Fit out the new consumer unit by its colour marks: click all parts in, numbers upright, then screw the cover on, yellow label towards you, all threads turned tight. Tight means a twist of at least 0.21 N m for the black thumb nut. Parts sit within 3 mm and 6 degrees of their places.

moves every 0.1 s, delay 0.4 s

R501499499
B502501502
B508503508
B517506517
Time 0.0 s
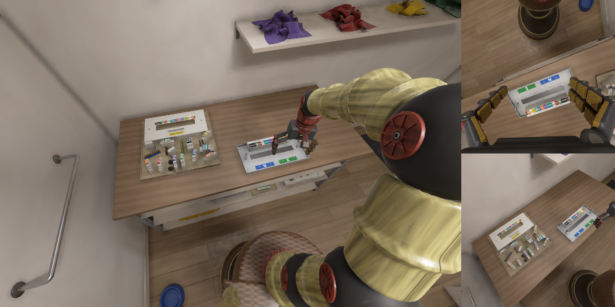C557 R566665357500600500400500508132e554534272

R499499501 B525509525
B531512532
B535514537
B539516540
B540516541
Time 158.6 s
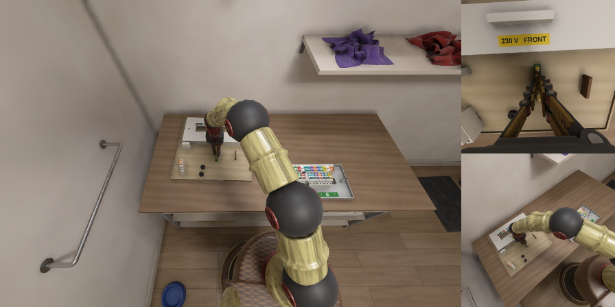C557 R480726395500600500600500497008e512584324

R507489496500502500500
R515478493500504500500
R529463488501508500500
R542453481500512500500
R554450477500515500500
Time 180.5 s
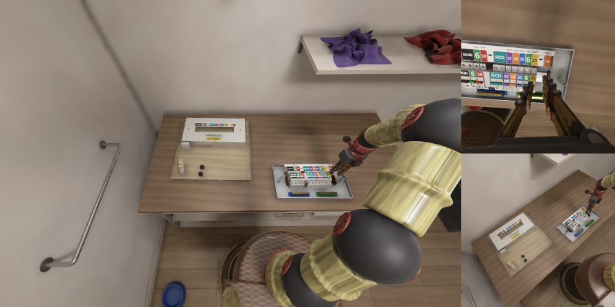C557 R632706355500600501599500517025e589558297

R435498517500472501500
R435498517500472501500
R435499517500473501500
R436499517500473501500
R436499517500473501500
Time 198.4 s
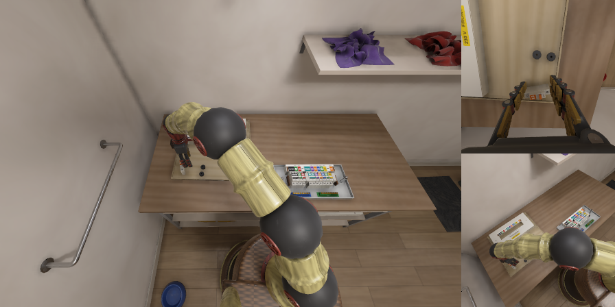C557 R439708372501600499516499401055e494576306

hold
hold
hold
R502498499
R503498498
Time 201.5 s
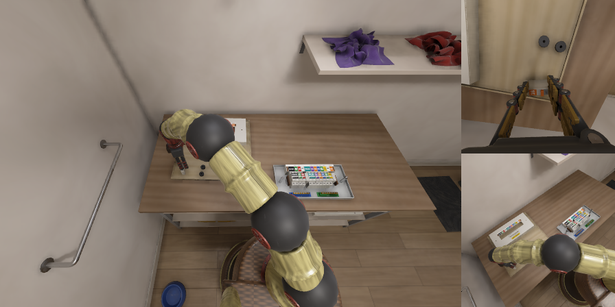C557 R436717372499600500522500403044e491581309

R516478497
R531463496501501500500
R544453494
R557451493500502500500
R563456492499502499500
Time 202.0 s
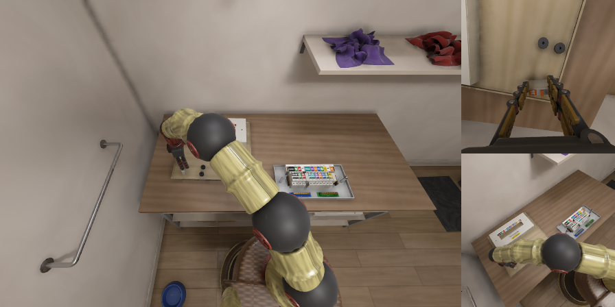C557 R439713372499600500522500403043e494577307

R567472492499502499500
R566486493499502499500
R566496493499502499500
R566498493500502498500
R567498492500502499500
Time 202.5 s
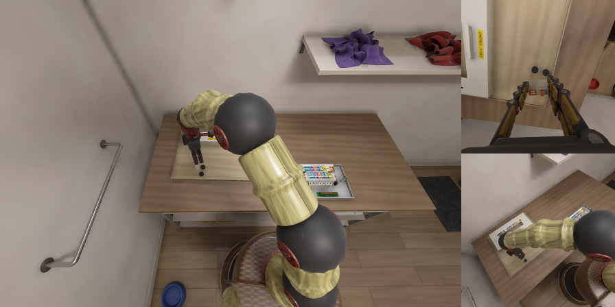C557 R465693370499600501520501402043e512557299

R567498491500502499500
R567498492500502499500
R566499492500502499500
R567499492499502499500
R567498493500502499500
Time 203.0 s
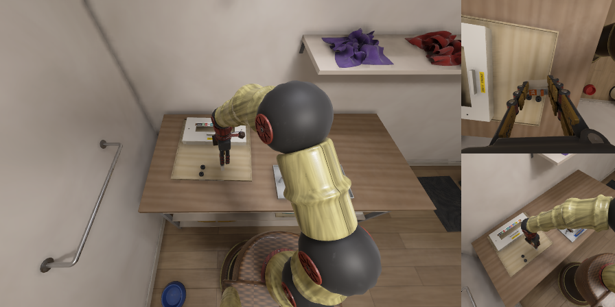C557 R496692366499600500517501401043e525550295

R567498493500502499500
R566499492500502499500
R566499493500503498500
R567499493
R567498493500502499500
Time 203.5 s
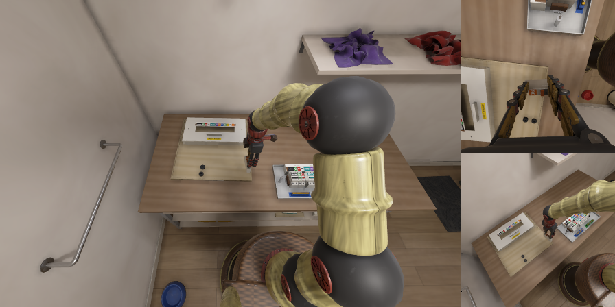C557 R532692363499600500513500401043e543546290

R567498493500502499500
R567498492500502499500
R567498493500502499500
R567498493500502499500
R567499493500502498500
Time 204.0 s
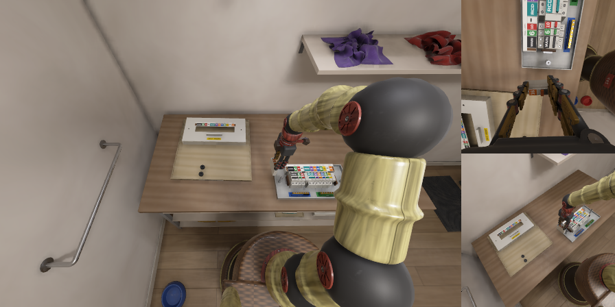C557 R562692360499600500509500400043e553545289

R566499493500502498500
R566498493500502499500
R567498493500502499500
R567498493500502499500
R566498493500502499500
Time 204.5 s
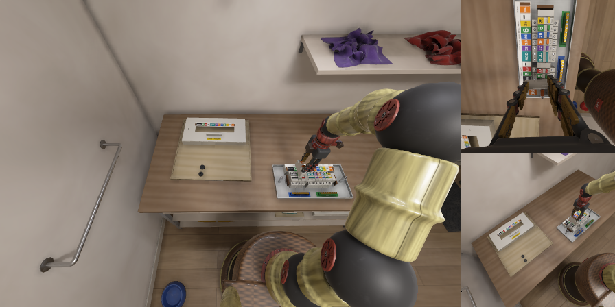C557 R596692356499600500506500400043e567546288

R564499493500502499500
R556503494500502498500
R545508496
R528519497
R514529498500501499500
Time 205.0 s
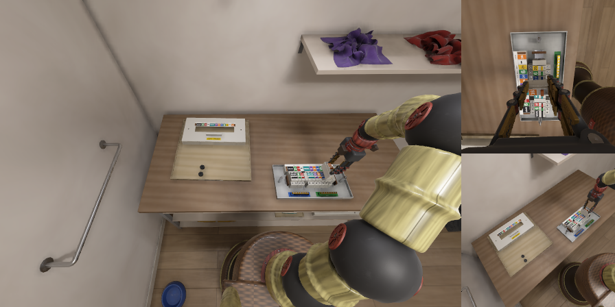C557 R629692353499600500503500400043e582550289

R504529499
R501520500
R500509500
hold
hold
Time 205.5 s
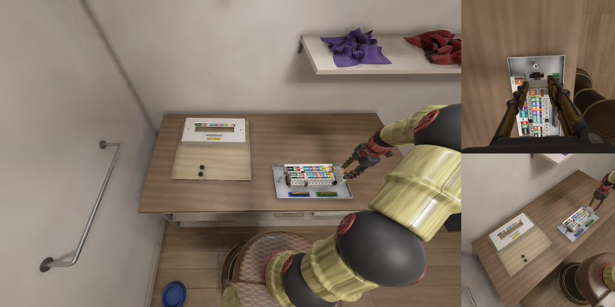C557 R646702351500600500501500400043e594558293

hold
hold
hold
R498498500
R497498500
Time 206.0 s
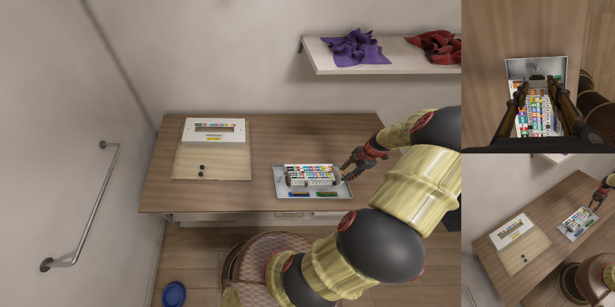C557 R646706351501600500500500400043e596561295

hold
hold
hold
R496498500500500501500
R493499501499500502500
R494500501499500502500
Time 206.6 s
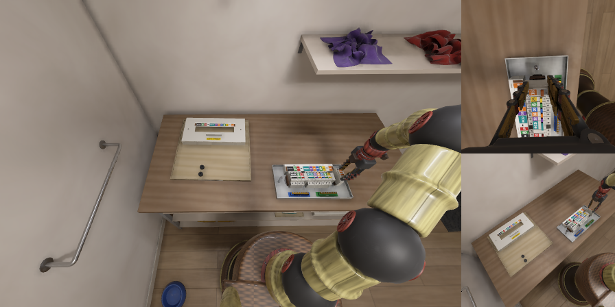C557 R646706351501600500500500400043e596561295

R497502500
R499507499
R499513499
R499516499
R499515499
R499508499
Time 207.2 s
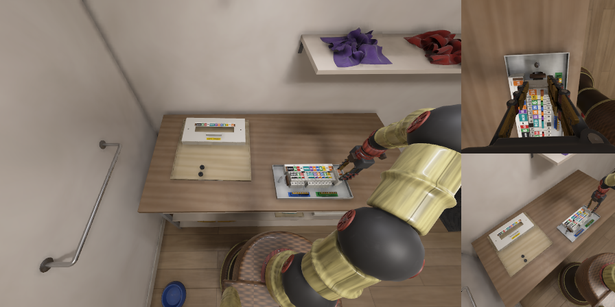C557 R644707352498600499500499400043e596562296

hold
hold
hold
hold
R499505500
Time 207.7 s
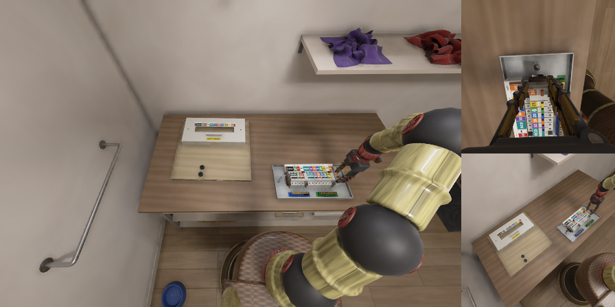C557 R644715352498600499500499400043e598567299

R499512500
R499515499
R499516499
R499517499
R499516499
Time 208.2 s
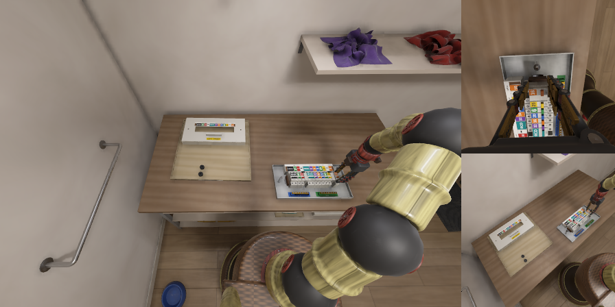C557 R644716352498600499500499400043e599567299

R499506499
R499495498
R499493498
hold
hold
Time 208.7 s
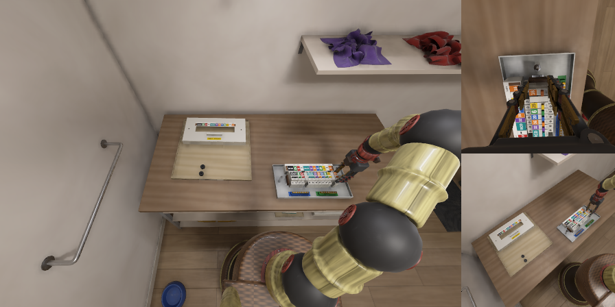C556 R645716354497600499501499400043e601569302

R499493499500500499512
hold
hold
hold
hold
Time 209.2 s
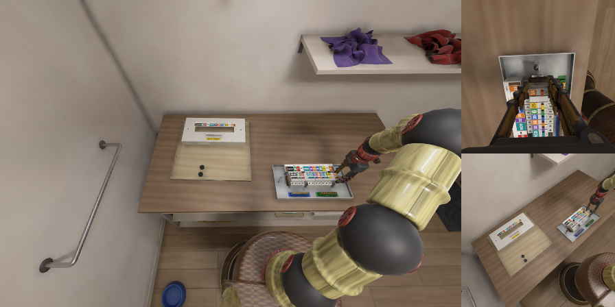C557 R644716351498600499501499400043e599567299

hold
hold
hold
hold
hold
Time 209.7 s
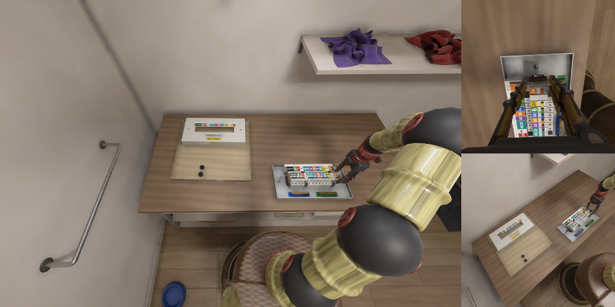C557 R644714352499600499501499400056e598566299

hold
hold
R495490501
R489481504
R477475509
R464477514
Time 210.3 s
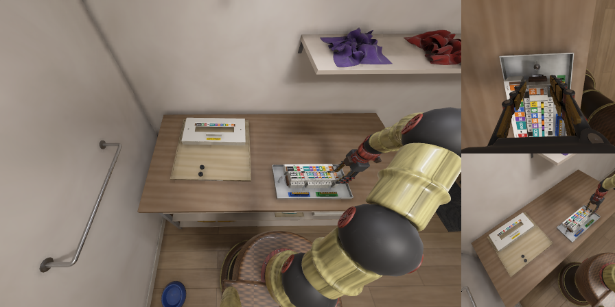C557 R644715352499600499501499400056e598566299

R451485520
R444493524
R440499525
R440499526501501501500
R439499525
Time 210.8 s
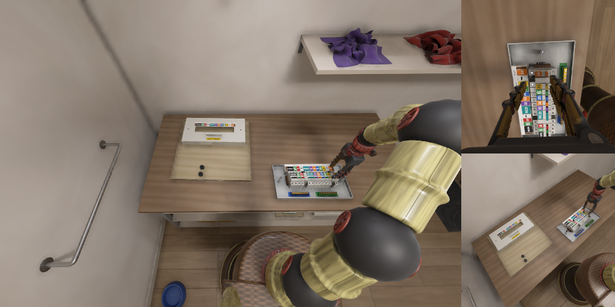C557 R630706358499600499501499400056e588560299

R439498525
R439499525
R440499526
R440499525500500500500
R440498526
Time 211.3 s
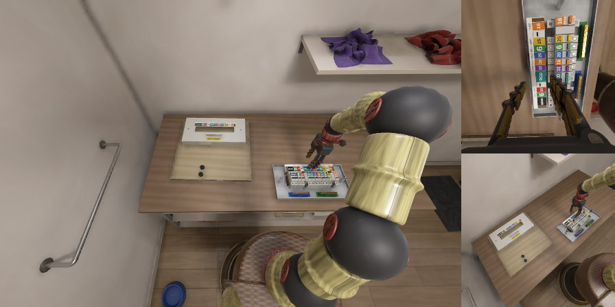C557 R603706370499600499500499400056e577559303

R440498526
R440499526501501501500
R440499526
R440499525
R441499526
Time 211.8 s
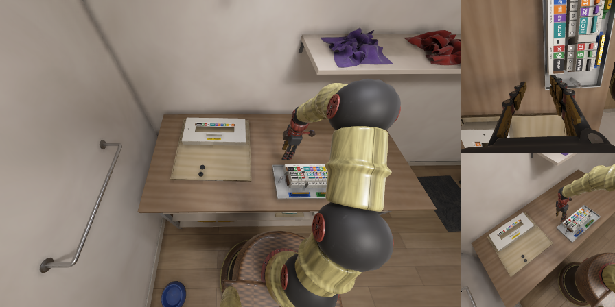C557 R572706384500600499500499400056e562560310

R441500526
R441501526
R442502526
R442503525
R442504525
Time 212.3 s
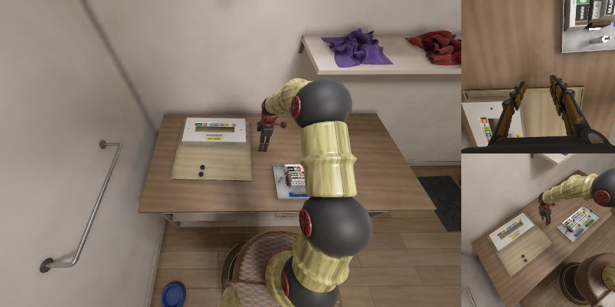C557 R539706398500600499499499400056e544566319

R441504526501501501500
R441505526
R442505525
R443504525
R448503523501500500500
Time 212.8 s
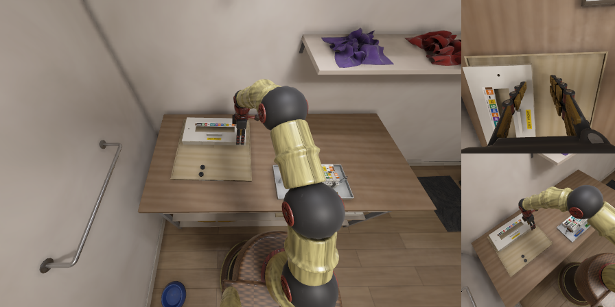C557 R511708410500600499499499400056e532575325

R455502519
R469501513
R481499508
R493498503
hold
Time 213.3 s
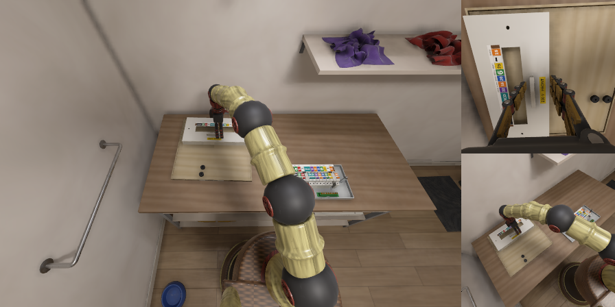C557 R480711424501600499498499400056e514596334

hold
hold
hold
hold
R502498498
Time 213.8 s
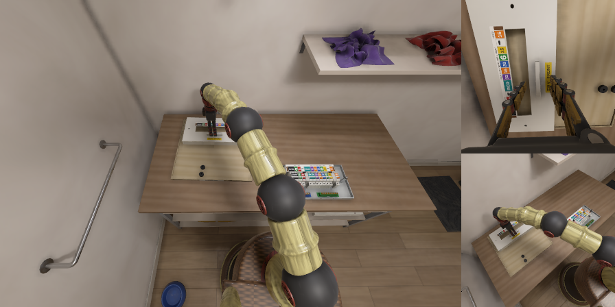C557 R475712426500600500498500400056e511600335

R503497498
R503497498
hold
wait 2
R501502499500500500470
R501507499
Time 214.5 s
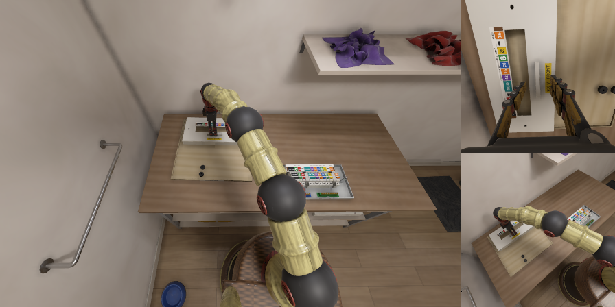C557 R475711426500600500498500400056e511600335

R502514499
R501517499
R501516498500500501500
R501510498
R502504498
hold
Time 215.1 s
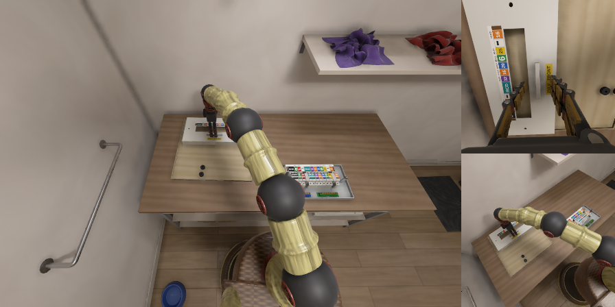C557 R475715427500600500498500400056e511602336

hold
hold
hold
hold
R501499498500500500490
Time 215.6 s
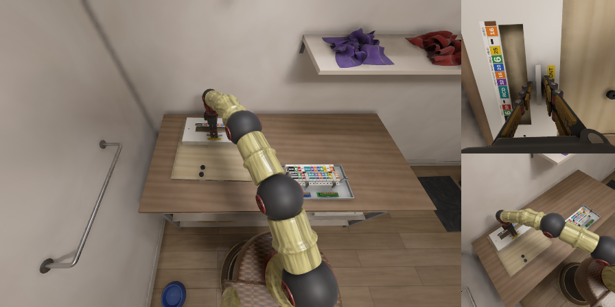C557 R475720427500600500498500400026e511605337

R501499498500500500490
R501499498500500500490
hold
hold
R501499498500501500481
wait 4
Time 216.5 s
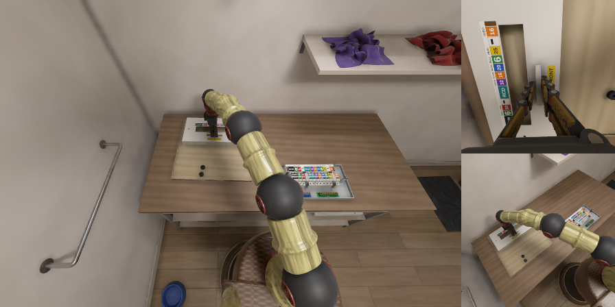C557 R475720427500600500498500400016e511605337

hold
R501498499
hold
hold
R507488495
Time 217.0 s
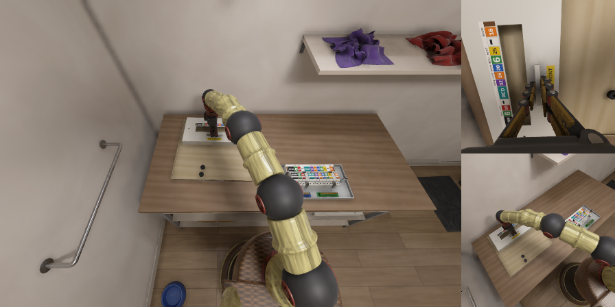C557 R475721427500600500497500400011e511605337

R515477489
R529459481
R542447473501499500500
R552445466
R557454462
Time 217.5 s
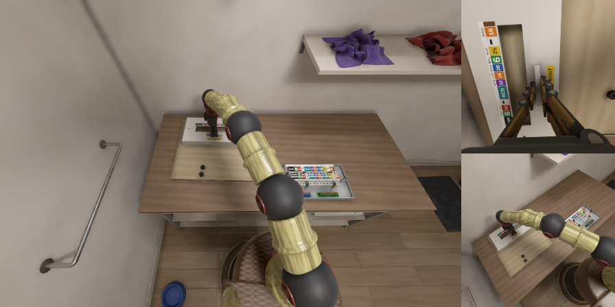C557 R476720426500600499497499400011e512604336

R558472462
R558487463
R559496462
R559497462
R560497461500499499500
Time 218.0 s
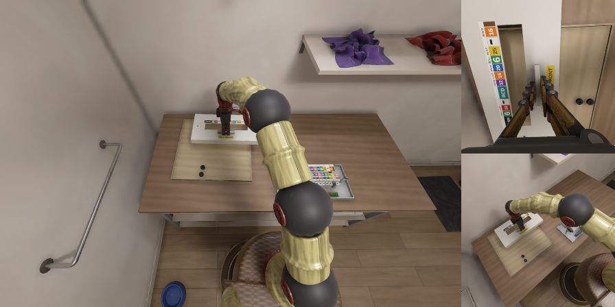C557 R500697411499600501498501400011e527570321

R560497461
R559497462
R559498462
R559498462
R559498462
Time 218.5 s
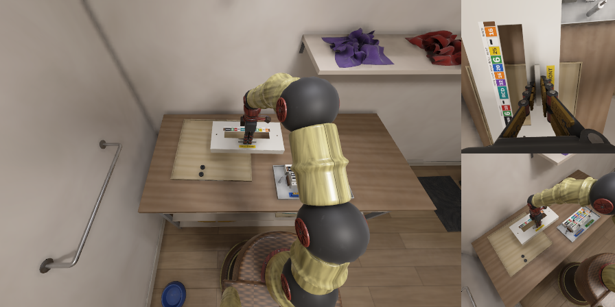C557 R530696391499600500499500400011e542557308

R559497463500499499500
R559498462
R559498462
R559498462
R559498462
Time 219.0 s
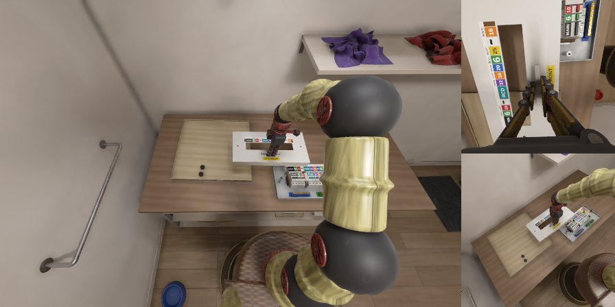C557 R556696375499600500499500400011e552551299

R559498462499500499500
R558499463
R554504465
R544515472
R533527479
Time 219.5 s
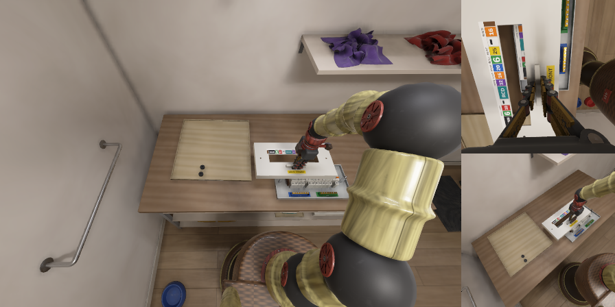C557 R586696356499600500500500400011e564547289

R519528489
R508521496501499499500
R501509499
hold
hold
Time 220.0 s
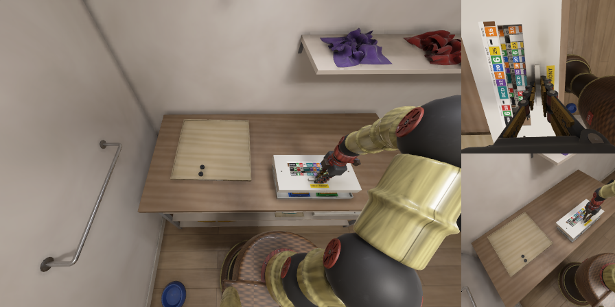C557 R611704339499600499500499400011e578551288

hold
hold
hold
R498498501
hold
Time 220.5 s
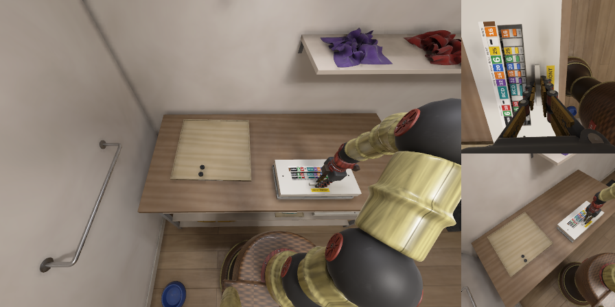C557 R612709339500600499501499400011e579552288

hold
hold
R499498500
R498501500
R498504500501501499500
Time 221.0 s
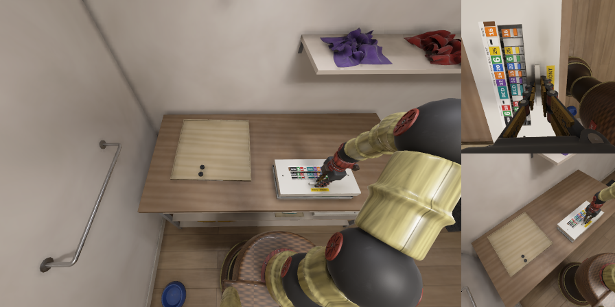C557 R612709339500600499501499400011e579553289

R499507499
R499508499501500500500
R499508499
R500507499
R500505499
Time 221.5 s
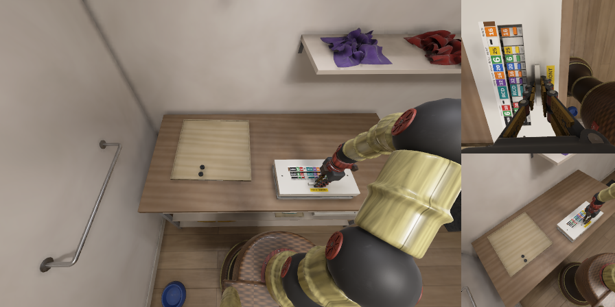C557 R611711340501600500500500400011e579553290

R499503499
R499501499
R499500499
hold
hold
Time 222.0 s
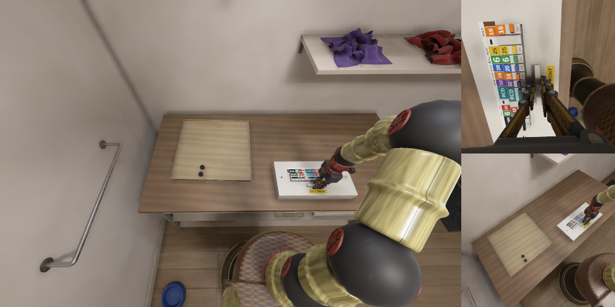C557 R611716339500600500501500400011e581557292

R499501499500500500511
hold
hold
hold
hold
hold
